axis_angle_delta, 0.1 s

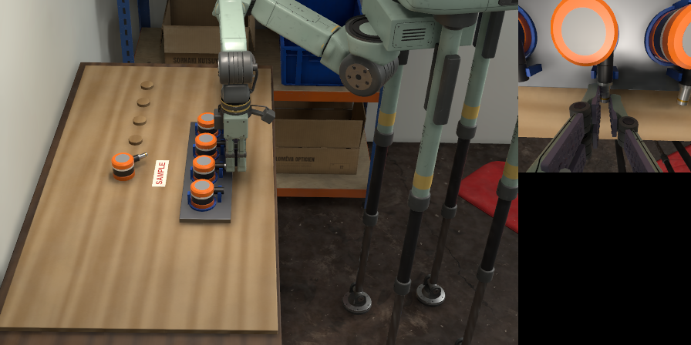R 570 145 861, -1 0 -100, -16 -99 0, 9. Base. Camera 809 1552 1932, -16 -78 -61, -98 19 2

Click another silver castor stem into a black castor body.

rotation: 0.26 -0.97 0.00 0.5; gripper: 2.3
base: 0.0 0.0 0.0
